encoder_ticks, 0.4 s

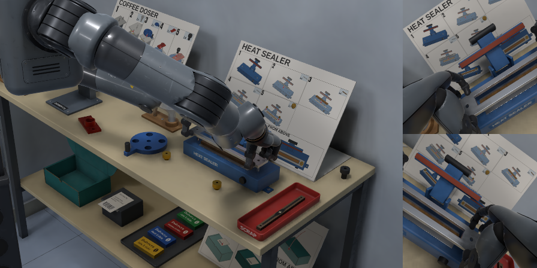R joints 52 49 -93 86 23 -24 74, 592 -118 71, -3 9 -100, 93 37 0, 24, tips 17 19 108, 26 74 109, 6 45 63, -14 42 56. L joints 9 26 -51 98 -13 -70 84, 506 96 75, 4 -11 -99, -93 -37 0, 24, tips 18 -19 108, 26 -74 109, 6 -45 63, -14 -43 56. Torso joints 796. Base. Camera -170 -1378 1001, 37 79 -50, 91 -41 2
2643,2608,987,3030,2306,1775,2891,24,17,19,108,26,74,109,6,45,63,-14,42,56,2150,2338,1467,3166,1898,1252,3009,24,18,-19,108,26,-74,109,6,-45,63,-14,-43,56,796,0,0,2048

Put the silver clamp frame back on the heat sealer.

2643,2608,987,3030,2304,1777,2889,9,18,31,105,25,63,105,6,45,63,-13,42,57,2149,2344,1467,3160,1898,1273,3007,9,19,-30,105,25,-63,105,6,-45,64,-13,-43,56,796,0,0,2048
